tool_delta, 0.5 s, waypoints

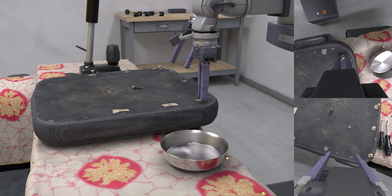R 114 261 1158, -41 88 -22, -47 0 88, 80. L 150 289 874, 0 100 0, 16 0 -99, 12. Camera 378, 0 32 95, 100 1 0

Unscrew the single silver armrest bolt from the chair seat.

R500500500 L500499500500500597506
